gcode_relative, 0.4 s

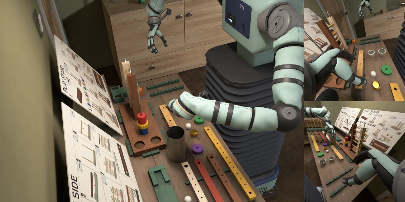R 348 -210 201, -29 50 -82, 87 50 0, 56, tips 13 5 104, 18 74 105, 3 74 105. L 404 187 136, -38 -22 -90, -50 87 -1, 64, tips 12 -1 105, 18 -78 106, 3 -78 105. Base. Camera 691 941 882, -18 -75 -64, -95 30 -9

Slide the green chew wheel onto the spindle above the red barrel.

T1 G91 G1 X0.0 Y0.0 Z0.0 A0.0 B0.0 C0.0 S56.5
T2 G91 G1 X-70.6 Y-39.6 Z-38.9 A0.5 B0.4 C0.1 S64.3
